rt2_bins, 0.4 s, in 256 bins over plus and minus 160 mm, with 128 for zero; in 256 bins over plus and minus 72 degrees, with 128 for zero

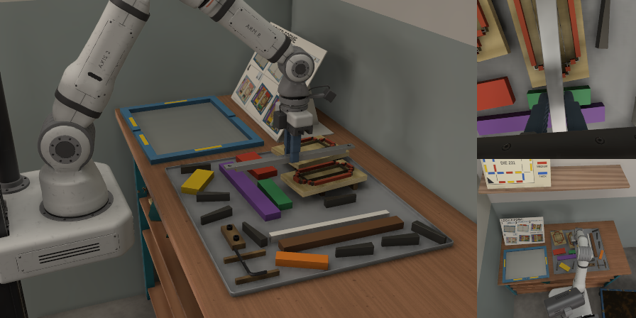R 559 -108 110, -1 0 -100, -4 -100 0, 20. Base. Camera -35 -1199 692, 35 83 -43, 92 -39 -1

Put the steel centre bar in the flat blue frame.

0 113 202 135 128 128 129 231 128 128 128
